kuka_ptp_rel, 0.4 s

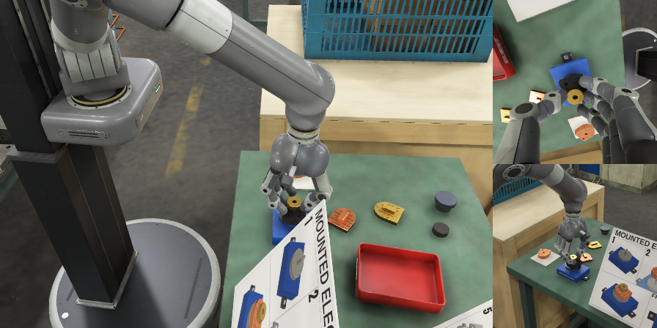R joints 62 45 56 110 -64 62 -164, 535 -164 910, -2 0 -100, -96 27 2, 26, tips 0 -25 176, 30 16 176, 0 24 179, -30 16 176. Torso joints 762. Base. Camera 535 -818 1586, -12 74 -66, 99 14 -2

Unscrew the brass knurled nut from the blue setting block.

PTP_REL {A1 -0.37, A2 0.08, A3 -0.26, A4 -0.38, A5 0.10, A6 0.55, A7 0.15}
GRIP(30.2)
SET_thumb({thumb_x 0.0, thumb_y -15.3, thumb_z 4.6})
SET_index({index_x 0.0, index_y 2.9, index_z -0.1})
SET_middle({middle_x 0.0, middle_y 12.8, middle_z 3.0})
SET_ring({ring_x 0.0, ring_y 2.8, ring_z 0.0})
